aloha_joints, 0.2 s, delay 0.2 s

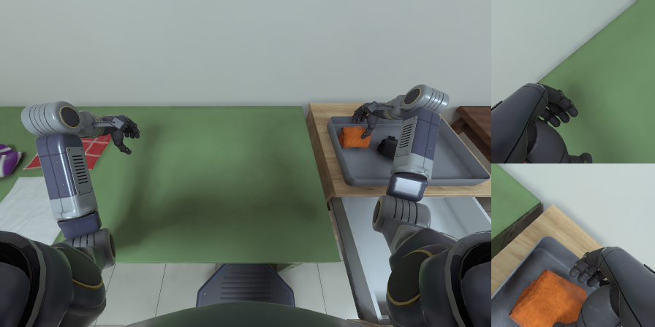R joints 40 50 -20 64 31 -77 -23, 612 -429 894, 0 0 -100, 100 5 0, 64, tips 15 7 124, 21 87 125, 4 86 125, -13 87 122, -28 89 109. L joints 54 38 -32 98 32 -93 -8, 508 374 932, 0 0 -100, -100 0 0, 52, tips 15 -14 124, 21 -80 125, 4 -80 125, -13 -81 122, -27 -83 109. Torso joints 562. Base. Head 0 56. Camera 105 0 1411, 56 0 -83, 0 -100 0
[0.941, 0.672, -0.564, 1.714, 0.562, -1.620, -0.147, 0.54, 0.015, -0.014, 0.124, 0.021, -0.080, 0.125, 0.004, -0.080, 0.125, -0.013, -0.081, 0.122, -0.027, -0.083, 0.109, 0.703, 0.871, -0.343, 1.118, 0.536, -1.349, -0.399, 0.67, 0.015, 0.007, 0.124, 0.021, 0.087, 0.125, 0.004, 0.086, 0.125, -0.013, 0.087, 0.122, -0.028, 0.089, 0.109, 0.562, 0.000, 0.000, 0.000, -0.001, 0.978]

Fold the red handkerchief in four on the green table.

[0.941, 0.672, -0.564, 1.714, 0.562, -1.620, -0.147, 0.54, 0.015, -0.013, 0.124, 0.021, -0.081, 0.124, 0.004, -0.081, 0.125, -0.013, -0.081, 0.121, -0.027, -0.083, 0.109, 0.731, 0.893, -0.328, 1.219, 0.526, -1.462, -0.347, 0.67, 0.015, 0.006, 0.124, 0.021, 0.086, 0.125, 0.004, 0.086, 0.125, -0.012, 0.087, 0.122, -0.028, 0.089, 0.109, 0.562, 0.000, 0.000, 0.000, -0.001, 0.978]
